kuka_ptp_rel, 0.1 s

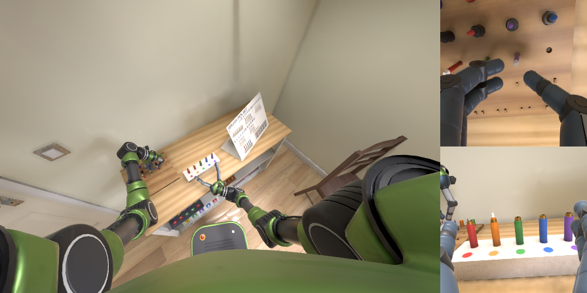R joints -17 -1 45 127 -74 -65, 471 16 99, 85 45 26, 47 -88 0, 126, tips 0 -75 146, 12 74 147, -12 74 147. L joints 20 17 74 36 -93 83, 565 336 83, 3 8 -100, 22 -97 -7, 22, tips 0 20 145, 12 -19 147, -12 -19 147. Torso joints 747. Base. Camera 103 -10 939, 53 -8 -84, -15 -99 0

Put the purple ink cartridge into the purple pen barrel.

L: PTP_REL {A1 -0.03, A2 0.09, A3 -1.46, A4 -0.04, A5 1.13, A6 -0.77}
